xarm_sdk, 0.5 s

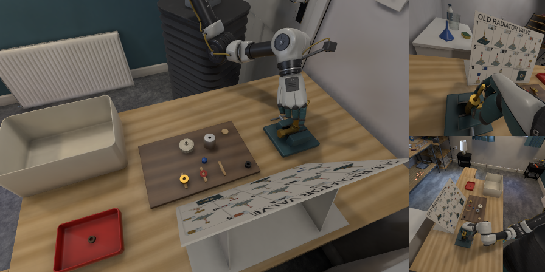R 624 -298 104, 31 14 -94, 49 -87 3, 17, tips 8 25 123, 18 69 126, 6 45 63, -10 43 56, -22 42 51. Base. Camera 696 -821 584, -41 46 -79, 76 66 -1
arm.set_servo_cartesian([624.0, -298.3, 104.1, 177.9, -19.9, 30.4])
arm.set_gripper_position(153)
arm.move_thumb(7.8, 24.7, 123.4)
arm.move_index(18.0, 69.4, 125.7)
arm.move_middle(6.3, 44.6, 63.3)
arm.move_ring(-10.4, 42.7, 56.2)
arm.move_little(-21.9, 41.6, 50.7)
base.move(0.0, 0.0, 0.0)

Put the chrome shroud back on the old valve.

arm.set_servo_cartesian([623.5, -298.7, 171.7, 178.0, -19.9, 30.2])
arm.set_gripper_position(394)
arm.move_thumb(14.4, 5.8, 124.6)
arm.move_index(15.0, 87.2, 125.0)
arm.move_middle(6.3, 43.5, 73.6)
arm.move_ring(-10.3, 41.0, 62.7)
arm.move_little(-21.8, 40.5, 58.0)
base.move(0.1, 0.0, 0.0)
